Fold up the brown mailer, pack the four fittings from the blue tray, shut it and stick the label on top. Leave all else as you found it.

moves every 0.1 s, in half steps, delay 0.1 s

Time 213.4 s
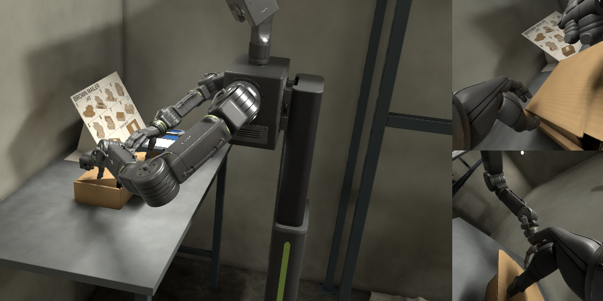C523 R441667622469576444463436433081t513490603i518589604m503590605r490590602l476588586e498633726 L404676610491595531571528435037t513484604i520434605m505435605r492466554l482467549e464634518

R506568500 L413492594488498471500t500497500i500502500m500501500
R506562500 L424508613485500481500t501492500i500504500m500503499r500500498l501500499
R504558500 L443524624487504487500t500499500i500501500m500501499r500500499l501500500
R504554500 L464542630489506491500t500492499i500504500m500505499r500500499l500500499
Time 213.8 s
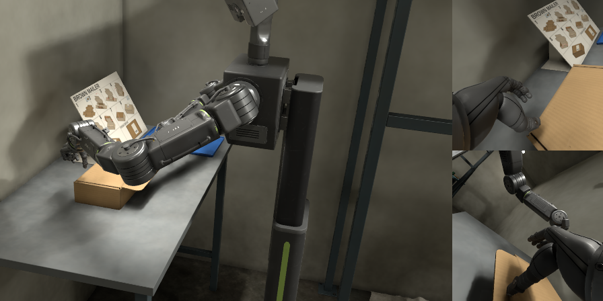C523 R441679622469576444463435433081t512490603i518589604m503590605r490590602l476588586e501640723 L390675623512596525576507435036t513484604i520435605m505435605r492466556l482467550e449631539

R502552498t500498499 L487558619492506493500t500502500i500501500m500501500r500500501l500500501
R500550498 L505572595496504498500e496516614
R498548498t498496499 L518568561t500504501m500499501
R498548498t497496499 L526554530
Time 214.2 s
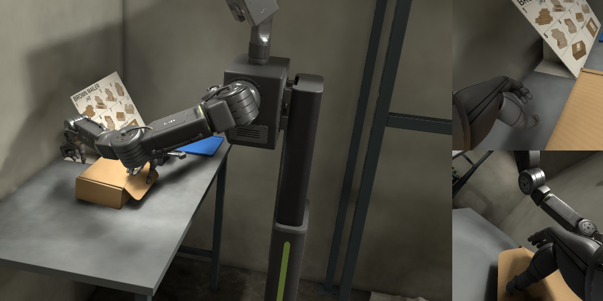C523 R442687622469577444462436433081t515492604i518589604m503590605r490590602l476588586e502644720 L386683643518596519574500432032t513482604i520437605m505437605r492466555l482467550e445632563

R496528500t496495498 L525532510
R496496502496500504500
R494468504496502504500t496500499 L512508499500500500500
R494450506494504506500 Lt502507500
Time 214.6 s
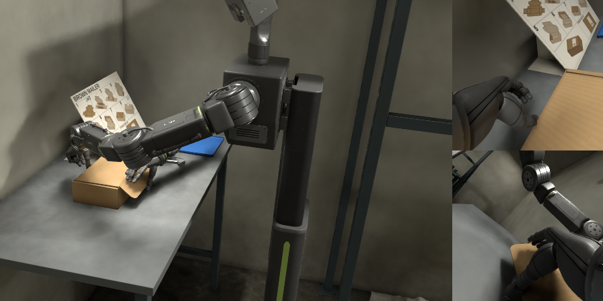C523 R441692622469576443463435434081t515486602i518589604m503590605r490590602l476588586e503647719 L388689647518597519574500432030t511479604i520437605m505437605r492466556l482467550e446634566

R491444507492506505500t494504501 Lt503508501
R487442507491508507500t492505502 Lt504510501
R483444509489514507500t491506502 Lt504512501
R479446511489524509500t490506501 Lt505513501
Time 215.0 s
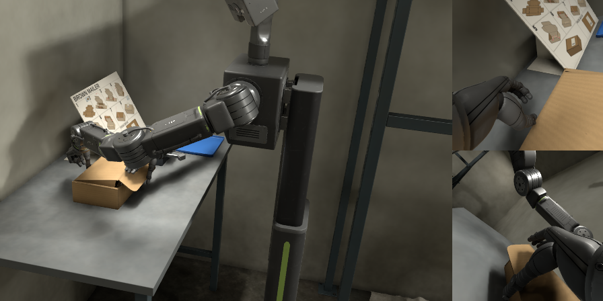C523 R440684623465573441462432438081t518486602i518589604m503590605r490590602l476588586e506647720 L389689647518597519573500432029t510478604i520437605m505437605r492466556l482467550e446634566

R473454514487530511500t489505501 Lt505513501
R467466516489530511500t489504500 Lt505514501
R463478517491526509500 Lt505514501
R459490515496518506500t492504500 L508504499t505513500
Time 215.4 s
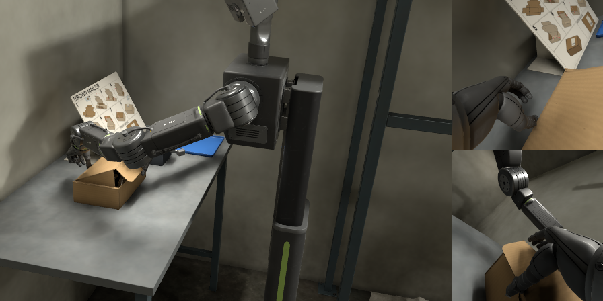C523 R436676625453567443457426448081t513489603i518589604m503590605r490590602l476588586e514654718 L389689647518597519573500432032t512482604i520437605m505437605r492466556l482467550e446634566

R457496511500512502500
R453500509502508500500t495502500 Lt504510500
R461504507506500496500t496505501i498496501m500495500r500498500l500499501
R474508504511488491500t497504500i496494502m500494500
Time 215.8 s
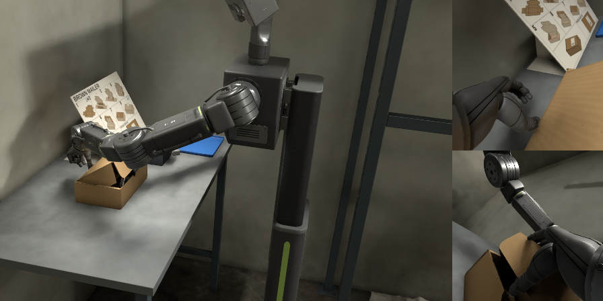C523 R429675627447565446454424454081t509492603i522592603m503592605r490590602l476588586e515657714 L389689647518597519573500432035t513484604i520437605m505437605r492466556l482467550e446634566

R488510501515478487500t501503501m500497501r500496500l500497502
R496514502519474483500t501509502i494490504m500495502r500496500l500497502 Lt504514501
R498516500523476482500t498519502i494485505m501491502 Lt504514500
R498516498528480478500t499533501i494479506m501487502 Lt504514500
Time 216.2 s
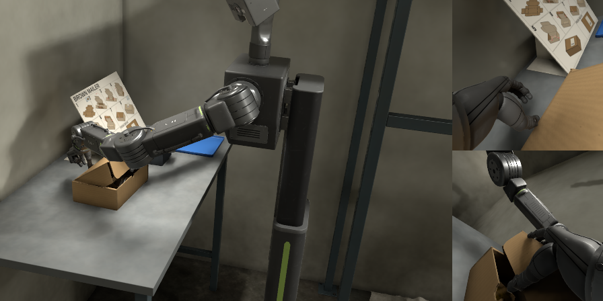C523 R427675627455570444457428446081t515494605i523595602m502594604r490586603l476585587e505648719 L389689647518597519573500432033t513483604i520437605m505437605r492466556l482467550e446634566

R498514498532484476500t499535499i494478506m501486502
R498514498536486475500t499519499i494485503m501492501
R502514500536502475500t497502499i493490502r500498500l500498501 Lt503514500
R508516501536528475500t496489500i493497501m501500500e465460491 Lt502514500
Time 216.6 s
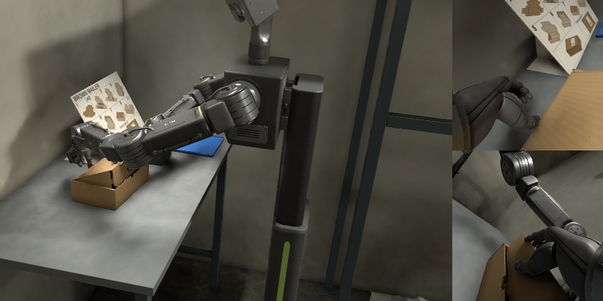C523 R429678626469581451457442431045t518525606i525582606m503583606r490584603l476584588e491632721 L389689647518597519573500432034t514483604i520437605m505437605r492466556l482467550e446634566

R514518499532546474500t495488500i496498500 Lt502515500
R516520499530550476500t496484500i493500500l501500500 Lt501516500
R512524499526542478500t498482499i492501499r500501500l500501499 Lt501517500
R508530501524532480500t499483499i491502499
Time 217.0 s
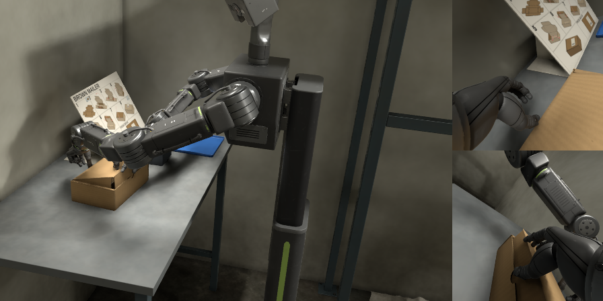C523 R431681625475592470440461431058t514513606i527581606m504585606r490583602l476582589e487629720 L389689647518597519573500432033t514482604i520437605m505437605r492466556l482467550e446635566

R500536502519522481500i490502499m500496500 Lt501518500
R496538506517512483500t500495499i488503498m499495500
R493534508513508487500i487504496m499494500 Lt501519500
Ri486506495m499493500 Lt500520500
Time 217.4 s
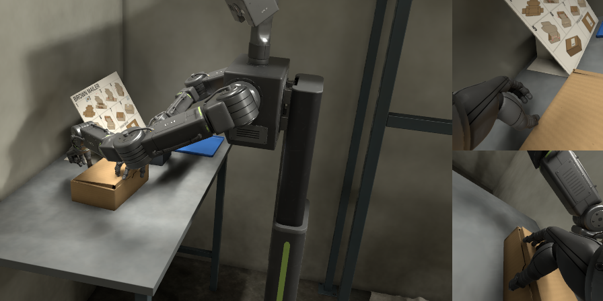C523 R433686625481597483429475435074t513496605i527579607m504586605r490583603l477581589e484630716 L389689647518597519573500432032t514482604i520437605m505437605r492466556l482467550e446635566

Ri485507494 L500498498t500521499
Ri491504498m500494501 L488486501
R504482500498506502500t500498500i501499503m499498502r500502500l500504498 L482480501t500510499
R510442501493508508500 L486482501t500504499
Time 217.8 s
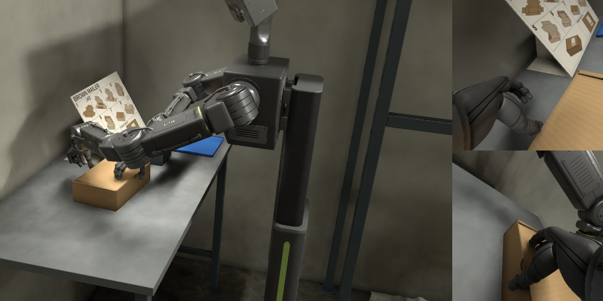C523 R432688626484598486427479435076t513496605i513585602m503583604r490583603l477581589e483630715 L388689647518597519573500432046t514495605i520437605m505437605r492466556l482467550e446634567

R512424499491510511500i503499502m500500501 Lt499492501
R512438499493506510500i503500501m500503500 Lt499486501
Lt499487500
R504490498498500502500i501500500 Lt500491500
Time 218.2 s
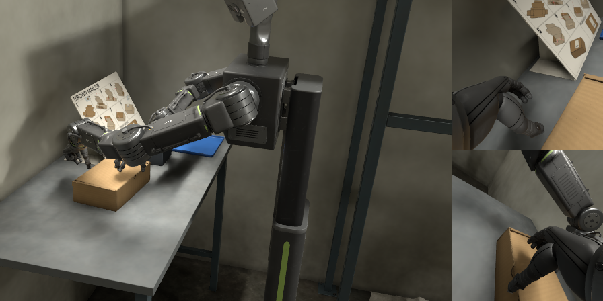C523 R433679626479596483425473440077t513494605i517585605m503582606r490585603l477583588e486629717 L386687647518596519573500432044t513493605i520437605m505437605r492466556l482467550e445633568

hold
Lt500498500
Rm501501499
hold
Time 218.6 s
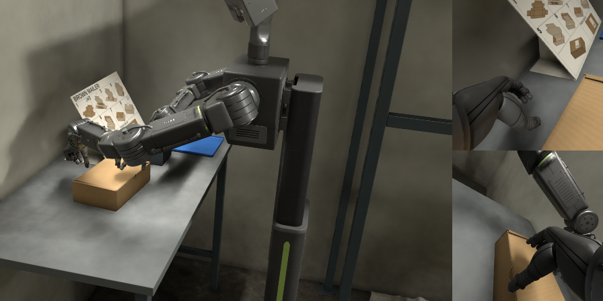C523 R434678626478596482425472440076t513494605i518581607m503584605r490585603l477584588e486629718 L386687647518597519574500432035t513485605i520437605m505437605r492466556l482467550e445633568

L504498498
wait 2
L504496498
R502500498 L504494498
Re498492496 L504488498e500488504
R502502498e500488494 L502480498e500478506
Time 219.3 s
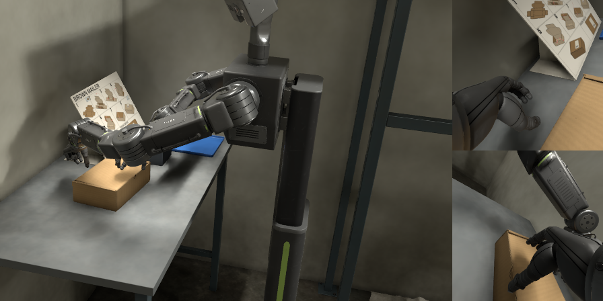C523 R434678626478596482425472440077t513494605i518581607m504585605r490585603l477584588e486629718 L386687647518596519574500432035t513484605i520437605m505437605r492466556l482467550e445633568

Re502484494 L502470498e501470508
Re507484492 L502462500e502464506
Re507482490 L504456500e502458506
Re509480491 L504452500e500452506
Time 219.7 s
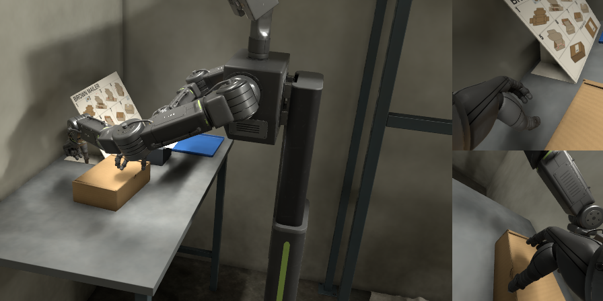C523 R434678626478596482425472440077t513494605i518582606m504585605r490585603l477584588e486627717 L386682647518597519574500432035t513484605i520437605m505437605r492466556l482467550e445629568

Re509478489 L504448498e500448506
Re511476489 L502446498e500446506
Re511476487 L502444498e500446506
Re511476487 L504446498e502448506
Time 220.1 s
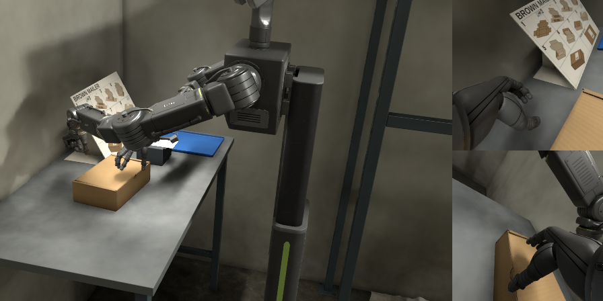C523 R434678626478596482425472440077t513494605i518582606m504585605r490585603l477584588e488624715 L386674647518597519574500432035t513484605i520437605m505437605r492466556l482467550e445621568

Re509478487 L504450498e502452506
R502498500e509478489 L504454498e500456506
Re507482490 L502460498e500462506
Re505486492 L502468500e500468506
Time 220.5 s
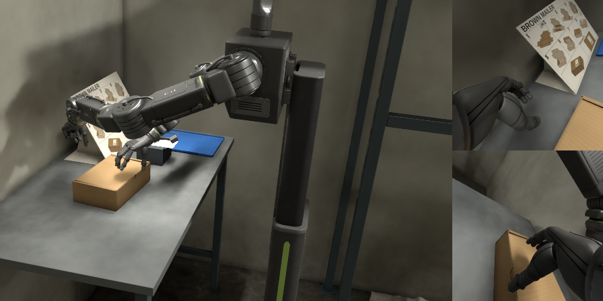C523 R434678626478596482425472440077t513494605i518582606m504585605r490585603l477584588e490620713 L386666647518597519574500432035t513484605i520437605m505437605r492466556l482467550e445613568

R502496500 L502476500e500478506
Le500486506
hold
L504496498
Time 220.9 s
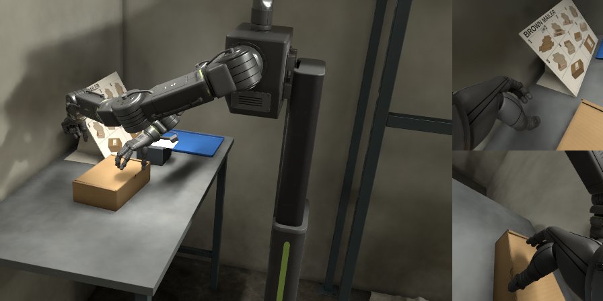C523 R434678626478596482425472440077t513494605i518582606m504585605r490585603l477584588e491618712 L386662647518597519574500432035t513484605i520437605m505437605r492466556l482467550e445608568

hold
hold
hold
R517492543497518508500t500503500i500501499m500495500r500497500l500496502 L519508459497510508500t500501500i500499500m500499500
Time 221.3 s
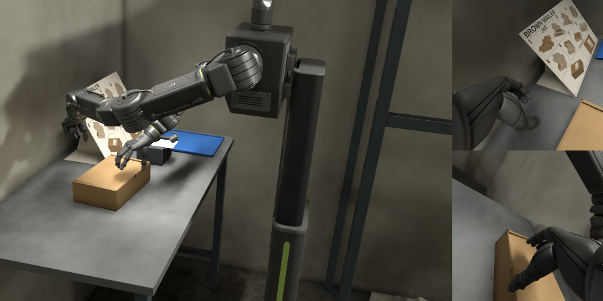C523 R434678626478596482425472440077t513494605i518583606m504585605r490585603l477584588e491618712 L386662647518597519574500432035t513484605i520437605m505437605r492466556l482467550e445608568

R532484589493534516500t500509500i500495499m500490500r500492500l500492504 L536518418495520516500
R545478626490550523500t500511500i500493499m500487500r500489500l500489503e641532572 L553528382492528522500i500499500
R552474636488554525500t500510500m500488501r500489500l500489502e649520569 L560530372492530522500t500501500i500499500m500499500
R554476638488556527500t500510499i500493499m500488500r500489500l500489500e644508559 L560532368492530522500i500499500
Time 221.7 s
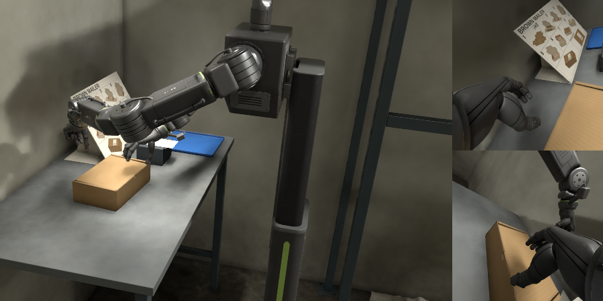C523 R438676639467593484418464456059t513504605i518576606m504574605r490576603l477573592e503622719 L391666635511598515566504425037t513485605i520436605m505436605r492466556l482467550e447610556

R554480638488554527500t500511500i500489500m500489500r500489500l500495500 L558536368492530522500t500501500i500499500m500499500
R558488639488546529500t500510500i500488500m500495500r500493500l500496500 L556536370492530522500t500501500i500499500
R566496635488538531500t500503500i500495500m500497500r500495500l500497500 L553534378492530522500
R575504632488530533500t500503500i500495500r500497500e610458536 L541524411495522516500
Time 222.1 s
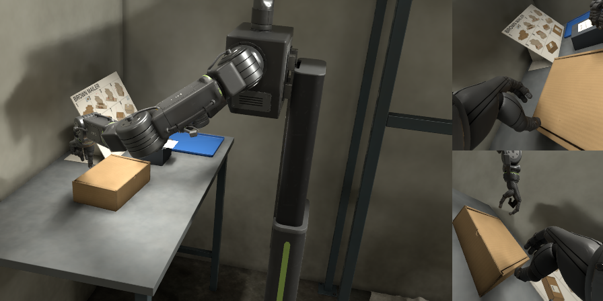C523 R446672662450586489416449483036t513515605i518564605m504563605r490564603l477565592e526622728 L400671613500600510552508415039t513486605i520435605m505435605r492466556l482467550e454611534

R581510628488528533500t500503499m500498499e590450533
R583512626486526533500t501513498i500492499m500495499
R583514626486524533500t500502500i500498500m500499500
R581518620486522533500t500498501i500501500 L500500500
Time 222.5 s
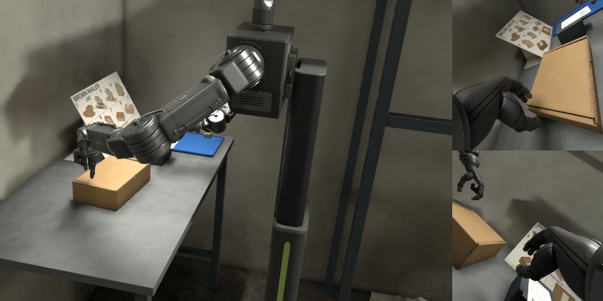C523 R458673684434575493425434500024t513522604i518559605m504559605r490562603l477563592e543614734 L403674605496600508545509411039t513486605i520435605m505435605r492466556l482467550e459610525

R580524606488522533500
R575540572490516523500
R565554537t500499500
R545548511
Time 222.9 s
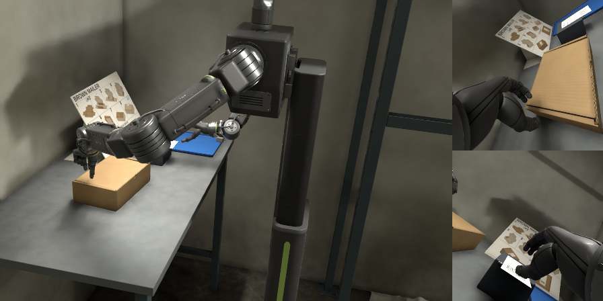C523 R470678700422562496438423513030t513518605i518561605m504560605r490562603l477563592e550611735 L403674605496600508545509411039t513486605i520435605m505435605r492466556l482467550e459610525

hold
hold
hold
hold
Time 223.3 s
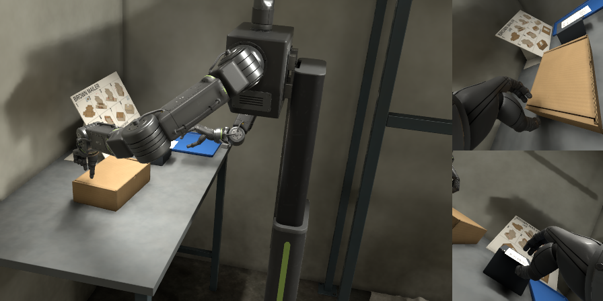C523 R474683701421562496438422514030t513518605i518561605m504560605r490562603l477563592e551614733 L403674605496600508545509411039t513486605i520435605m505435605r492466556l482467550e459610525

hold
R484512505t500502500i500498500m500499500r500495500l500496500
R463524507t500506499i500497500r500494500l500494500
R451526510t500503500i500498500m500498500r500497500l500498500
R451518510t500504500i500495500m500495500r500497499l500497500
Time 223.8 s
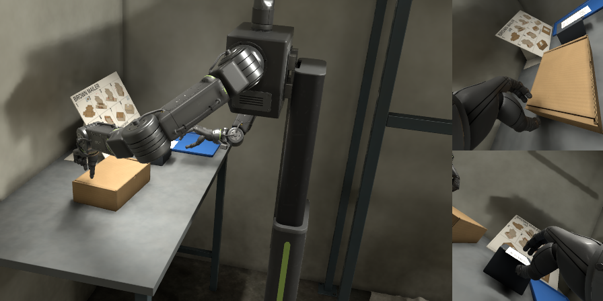C523 R472685701421562496438422514027t513520605i518559605m504560605r490558603l477560592e550616732 L403674605496600508545509411039t513486605i520435605m505435605r492466556l482467550e459610525

R457508511
R461504507t500503500i500498500m499500500r500498500
R474500504t500508498i500496499m500499500
Rt500502500i500498500
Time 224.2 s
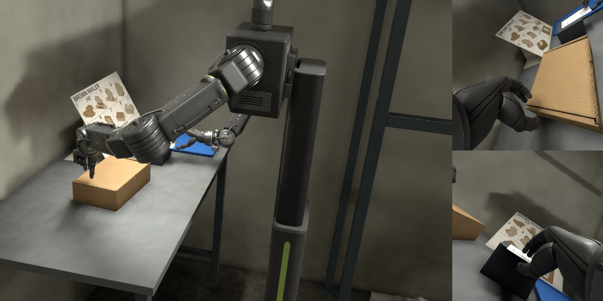C523 R464687703421562496438422514019t513524605i518555605m504556605r490555602l477557592e547619730 L403674605496600508545509411039t513486605i520435605m505435605r492466556l482467550e459610525

Rt500504499i500497500m500497500
Rt500499501r500497500l500498500
Rt500503500i500495500m500495500r500495500l500495500
Rt500502501m500495500r500494500
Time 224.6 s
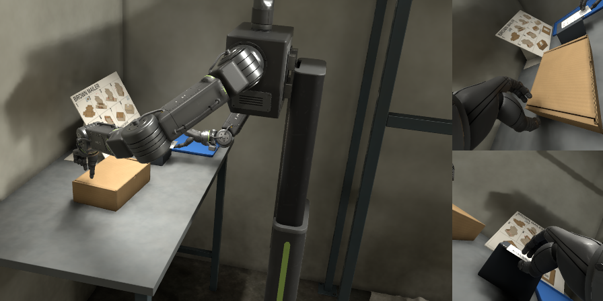C523 R462687703421562496438422514013t513528604i517552605m503554605r490554602l477557592e546619730 L403674605496600508545509411039t513486605i520435605m505435605r492466556l482467550e459610525

Rt500504500i500495500m500495500r500494500l500495500
Rt500504500i500495500m500495500r500494500l500495500
Rt500505500i500495500m500495500r500494500l500495500
R502500500i500495500m500500499r500499499l500495500
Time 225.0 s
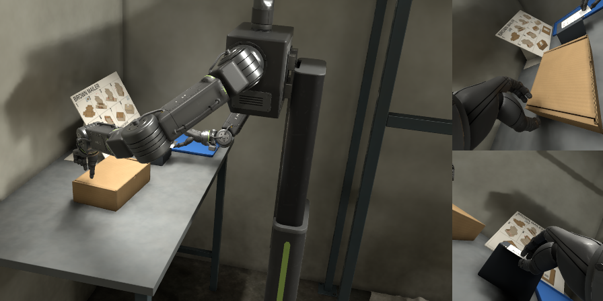C523 R462687703421562496438422514005t513530605i518547605m503549606r490548603l477550592e546619730 L403674605496600508545509411039t513486605i520435605m505435605r492466556l482467550e459610525

Rt500505498i500498499m500498499r500497499l500494500
Rt501509497i500497498r500496498l500496500
Ri500496497m500497499r500497499
Ri500499498m500498499
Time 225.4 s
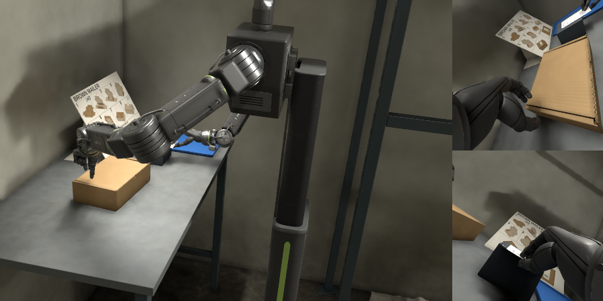C523 R462687703421562496439422514003t513530605i518543606m503548605r489547603l477544592e546619730 L403674605496600508545509411039t513486605i520435605m505435605r492466556l482467550e459610525

Rt501509497i500498498r501497499 L502498500
R502500500t501509496i499497498
R504494500t501511496i499495498m500496498l500499500
R508484499i499494498m500495499r500496498
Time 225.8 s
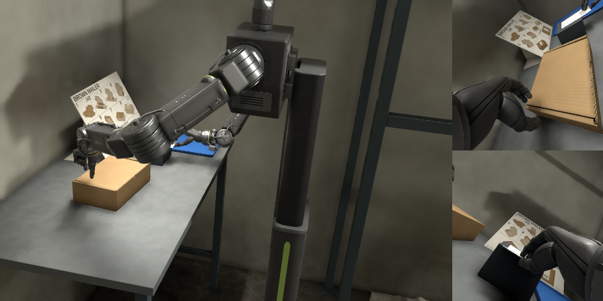C523 R462687703421561497439422513002t513532604i518544605m503548605r489547603l477543592e546619730 L403674605496600508545509411039t513486605i520435605m505435605r492466556l482467550e459610525

R514474497
R518466495i500492497
R524458496
R522450496t500505499i500495498m500499499r501500500
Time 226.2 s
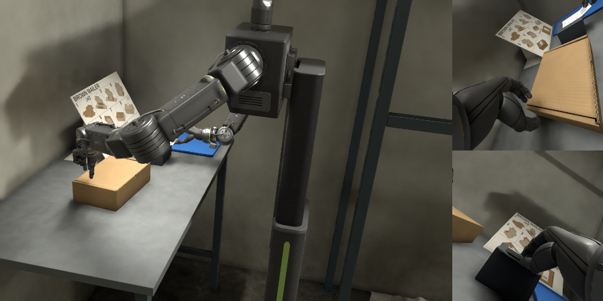C523 R463684703422562496438423514000t513535603i517544605m503545605r489545602l477542592e547617732 L403674605496600508545509411039t513486605i520435605m505435605r492466556l482467550e459610525

R518442495t500504499
R512434495
R504424496r500501500
R497418492t500505498i499495498m500498499
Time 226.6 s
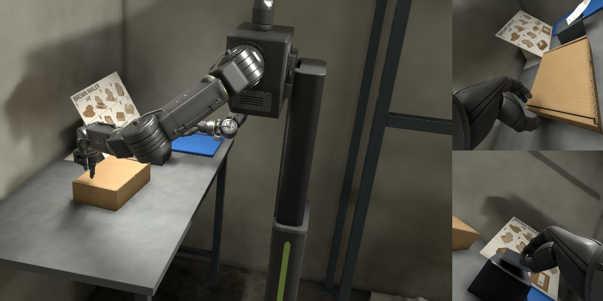C523 R467675703422562497438423514000t513535604i518543605m503546605r490545601l477542592e549610736 L403674605496600508545509411039t513486605i520435605m505435605r492466556l482467550e459610525

R482424475500502502500t500507498i499494498
R465436453t501508497
R447458426500506502500t501506498e475542486
R431476405500508502500t500504499i500495498r500501500
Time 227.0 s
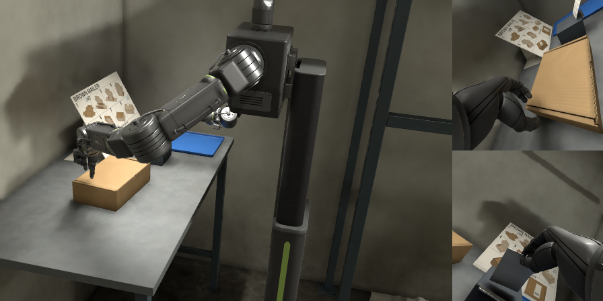C523 R464663699422562497438423514000t512535604i517543605m503546605r490545601l477542592e550603738 L403674605496600508545509411039t513486605i520435605m505435605r492466556l482467550e459610525

R422490390500508500500
R418494384500508500500
R416496382500508500500t501506498i499495498
R417496380500508500500t501508497i499494497
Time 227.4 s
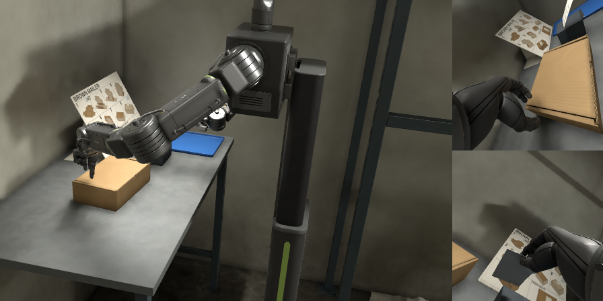C523 R452660683421562501439422517000t512534604i518543605m503546605r490546601l477542592e543618732 L403674605496600508545509411039t513486605i520435605m505435605r492466556l482467550e459610525

R417496380500508500500e421598400
R416496382500510500500t501509497i499493497m501497499e416584394
R416496382500510500500t501508497e412572385
R416496382500510500500e413560379
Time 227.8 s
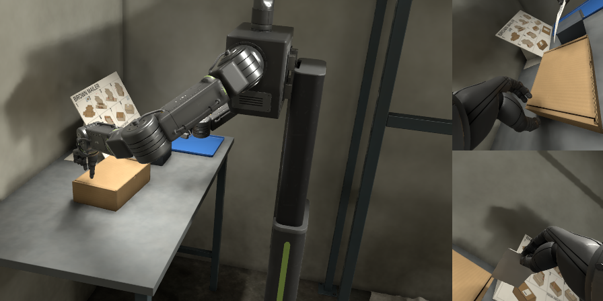C523 R438659664421561505441422520000t512535604i517543605m503546605r490546601l477542592e532635716 L403674605496600508545509411039t513486605i520435605m505435605r492466556l482467550e459610525

R417496380500508500500e413548373
R422496386500508500500e419534378
R446496418
R471498456
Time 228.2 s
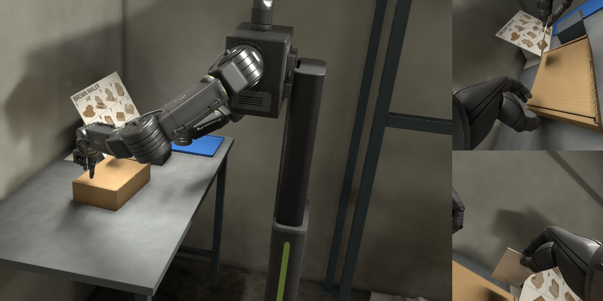C523 R423659645422561510442422523000t512535604i517543605m504545605r490546601l477542592e517644696 L403674604496600508545509411039t513486605i520435605m505435605r492466556l482467550e459610525

hold
hold
hold
hold
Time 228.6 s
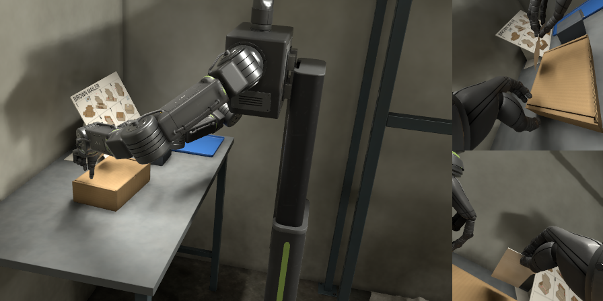C523 R419659639422561510442422524000t512535604i517543605m504545605r490546601l477542592e514645689 L403674604496600508545509411039t513486605i520435605m505435605r492466556l482467550e459610525

hold
hold
R502500504
hold
